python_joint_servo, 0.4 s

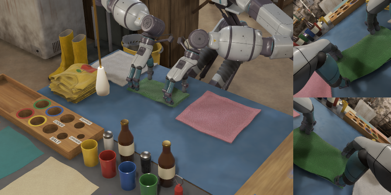R joints 124 11 -94 101 52 -79 81, 705 222 826, -3 -1 -100, 97 24 -3, 82, tips 21 9 153, 30 112 154, 6 112 154. L joints 71 76 -35 124 54 -75 52, 660 402 826, -4 0 -100, -99 -14 4, 81, tips 21 -10 153, 30 -112 154, 6 -112 154. Torso joints 291. Base. Camera 1669 1528 1805, -50 -67 -55, -79 62 -3
right.servo_j([2.161, 0.188, -1.636, 1.766, 0.915, -1.382, 1.416])
right.gripper.move(0.082)
right.move_thumb(0.021, 0.009, 0.153)
right.move_index(0.030, 0.112, 0.154)
right.move_middle(0.006, 0.112, 0.154)
left.servo_j([1.238, 1.329, -0.617, 2.163, 0.943, -1.302, 0.903])
left.gripper.move(0.081)
left.move_thumb(0.021, -0.010, 0.153)
left.move_index(0.030, -0.112, 0.154)
left.move_middle(0.006, -0.112, 0.154)
torso.move(0.291)
base.move(0.000, 0.000, 0.000)

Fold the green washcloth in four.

right.servo_j([2.161, 0.191, -1.632, 1.778, 0.923, -1.392, 1.418])
right.gripper.move(0.086)
right.move_thumb(0.021, 0.004, 0.154)
right.move_index(0.030, 0.113, 0.155)
right.move_middle(0.006, 0.112, 0.155)
left.servo_j([1.227, 1.341, -0.616, 2.173, 0.951, -1.292, 0.912])
left.gripper.move(0.092)
left.move_thumb(0.021, -0.004, 0.153)
left.move_index(0.030, -0.117, 0.155)
left.move_middle(0.006, -0.118, 0.154)
